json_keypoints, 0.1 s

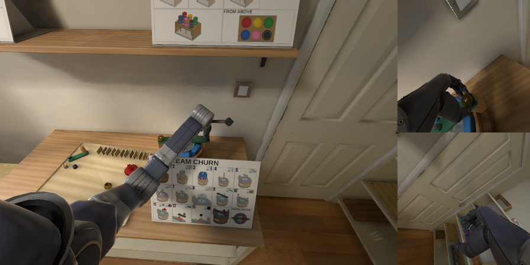R 353 -399 1278, 26 -33 -91, 89 -29 36, 41, tips 15 19 125, 21 75 126, 4 74 125, -12 74 122, -27 77 110. L 650 140 1045, -1 1 -100, -98 -18 0, 22, tips 15 -28 124, 24 -66 126, 7 -64 125, -9 -40 61, -21 -40 55. Base. Camera 113 23 1597, 69 20 -69, 28 -96 0
{"right": {"points": [321.3, -359.6, 1387.3, 325.9, -390.0, 1267.5, 379.6, -407.6, 1289.3], "thumb": [15.0, 18.9, 124.7], "index": [20.6, 74.6, 125.8], "middle": [4.3, 74.2, 125.5], "ring": [-12.5, 74.4, 121.8], "little": [-27.4, 76.5, 109.6]}, "left": {"points": [651.1, 138.7, 1165.4, 629.9, 136.2, 1045.5, 670.8, 143.5, 1045.4], "thumb": [15.0, -28.2, 123.9], "index": [24.0, -65.8, 125.8], "middle": [6.5, -63.8, 124.8], "ring": [-9.5, -40.3, 61.3], "little": [-20.7, -39.7, 55.2]}, "base": [0.0, 0.0, 0.000]}

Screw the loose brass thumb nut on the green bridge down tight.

{"right": {"points": [321.1, -359.9, 1387.2, 325.6, -390.3, 1267.3, 379.5, -408.1, 1289.3], "thumb": [15.1, 18.2, 124.5], "index": [20.2, 74.4, 125.8], "middle": [4.3, 74.1, 125.5], "ring": [-12.5, 74.6, 121.9], "little": [-27.5, 76.7, 109.6]}, "left": {"points": [649.6, 137.6, 1165.8, 635.8, 137.1, 1045.8, 662.3, 138.4, 1045.7], "thumb": [15.0, -37.8, 121.4], "index": [23.0, -56.9, 123.9], "middle": [6.5, -60.2, 123.5], "ring": [-9.5, -40.3, 59.5], "little": [-20.4, -39.8, 53.9]}}
